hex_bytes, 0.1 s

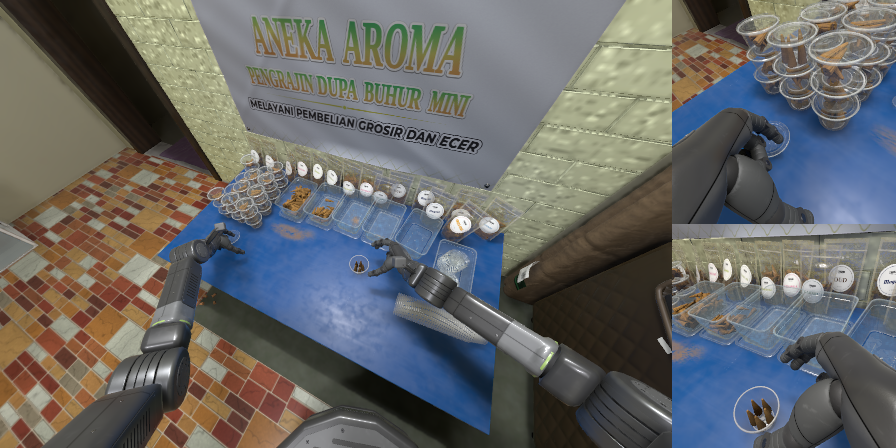R 75 640 315, -67 72 18, 25 0 97, 84, tips 15 -2 124, 24 96 125, 6 96 125, -10 40 66, -21 39 60. L -416 688 422, 35 91 24, 60 -2 -80, 54, tips 15 1 124, 15 -94 125, 6 -43 74, -10 -40 66, -22 -39 59. Camera 1027, -6 81 58, 100 7 0

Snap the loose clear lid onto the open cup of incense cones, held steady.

8008008008008008002048008008008008008008008008008008008008008008007BE7BB82E8047F87BA6E7800800800800800800800800800800800800800800800
